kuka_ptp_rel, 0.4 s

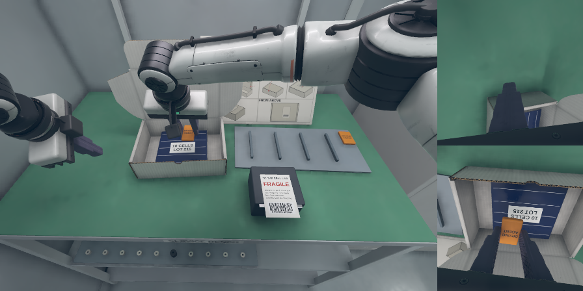R joints 101 -7 -106 71 82 -73 82, 557 86 985, 41 -2 -91, 3 100 0, 33. L joints 102 71 -104 123 70 -71 -19, 476 314 988, 42 2 -91, 88 26 41, 0. Torso joints 404. Base. Head 0 48. Camera 149 0 1371, 67 0 -74, 0 -100 0

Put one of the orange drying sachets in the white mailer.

R: PTP_REL {A1 -0.05, A2 0.17, A3 0.00, A4 -0.02, A5 -0.02, A6 0.07, A7 -0.17}
R: GRIP(23.9)
L: PTP_REL {A1 -0.06, A2 -0.23, A3 0.04, A4 -0.11, A5 -0.02, A6 -0.03, A7 0.12}
SET_base({forward 0.0, left 0.0, turn_left 4.96})
